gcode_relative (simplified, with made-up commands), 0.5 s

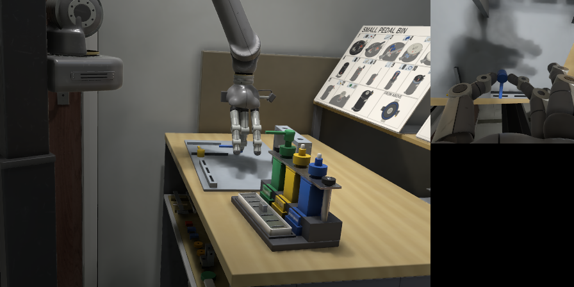R 502 -179 908, -1 -3 -100, -52 -85 3, 20, tips 0 -23 176, 30 100 174, 0 21 178, -30 104 173. Base. Camera -450 -1146 1234, 64 73 -24, 76 -65 6

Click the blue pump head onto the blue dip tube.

G91 G1 X-29.5 Y-67.8 Z102.9 A-0.1 B0.0 C1.1 S5.8
M100 (index) 0.0 -4.2 0.9
M100 (ring) 0.0 -7.5 3.4
